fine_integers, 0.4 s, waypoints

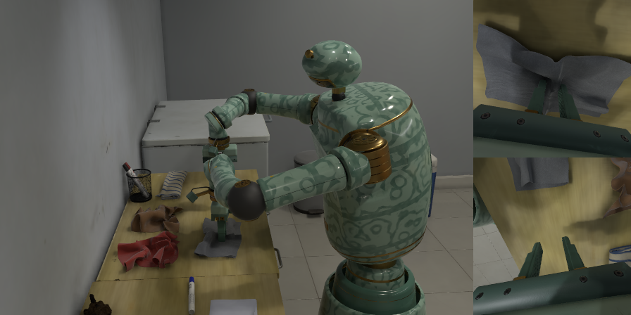R 476 -178 855, -1 -1 -100, 100 -1 0, 36. L 478 29 764, 0 0 -100, -12 -99 0, 23. Base. Camera 476 1404 1482, -3 -94 -33, -100 4 -3
47610,-17833,85470,22287,22090,-168,3596,47850,2936,76406,31329,-1813,-43,2281,0,0,0

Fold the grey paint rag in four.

47675,-17815,85495,22365,22002,-139,3597,47848,2940,76012,31284,-1824,-126,1562,-2,20,0
